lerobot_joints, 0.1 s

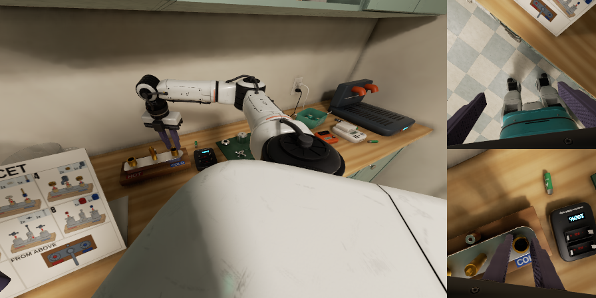R joints 87 72 -84 91 -100 95 99, 463 -492 96, 3 -16 -99, -99 -17 0, 32. L joints 126 19 -82 103 -51 100 -90, 304 29 324, 0 0 -100, 0 -100 0, 128. Torso joints 395. Base. Head -71 39. Camera 97 -81 495, 25 -73 -63, -95 -32 0
{"right_j1.pos": 87.1, "right_j2.pos": 71.5, "right_j3.pos": -84.2, "right_j4.pos": 90.6, "right_j5.pos": -100.2, "right_j6.pos": 94.6, "right_j7.pos": 98.5, "right_grip.pos": 25, "left_j1.pos": 126.3, "left_j2.pos": 18.9, "left_j3.pos": -81.7, "left_j4.pos": 103.2, "left_j5.pos": -51.4, "left_j6.pos": 99.7, "left_j7.pos": -89.5, "left_grip.pos": 100, "t1.pos": 395.4, "forward.pos": 0.0, "left.pos": 0.0, "turn_left.pos": 0.0, "pan.pos": -71.4, "tilt.pos": 39.4}

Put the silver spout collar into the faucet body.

{"right_j1.pos": 87.5, "right_j2.pos": 72.1, "right_j3.pos": -83.9, "right_j4.pos": 90.8, "right_j5.pos": -100.0, "right_j6.pos": 95.3, "right_j7.pos": 98.1, "right_grip.pos": 25, "left_j1.pos": 126.3, "left_j2.pos": 18.9, "left_j3.pos": -81.7, "left_j4.pos": 103.2, "left_j5.pos": -51.4, "left_j6.pos": 99.7, "left_j7.pos": -89.5, "left_grip.pos": 100, "t1.pos": 395.4, "forward.pos": 0.1, "left.pos": 0.0, "turn_left.pos": 0.0, "pan.pos": -71.4, "tilt.pos": 39.4}
